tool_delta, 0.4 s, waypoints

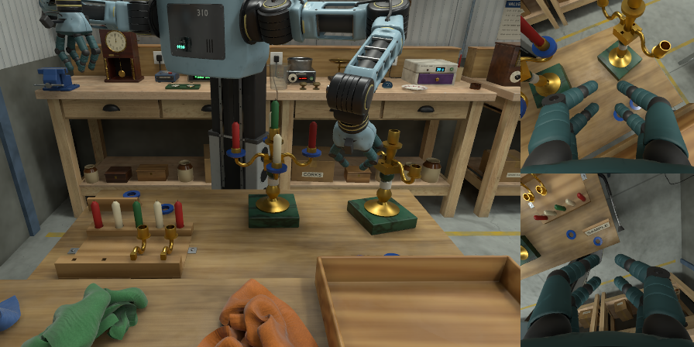R -487 151 1031, 0 100 0, -94 0 34, 19, tips 18 -18 131, 19 18 131, -19 18 131, -19 -17 131. L 223 314 781, 27 78 56, 90 0 -44, 24, tips 19 20 131, 19 -20 131, -19 -20 131, -19 19 131. Base. Camera 574, 0 42 91, 100 -1 0

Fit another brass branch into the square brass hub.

R500500500500500500501t500500500i500500500m500500500r500500500 L405399488451498564499t500500500i500500500m500500500r500500500 B500500500
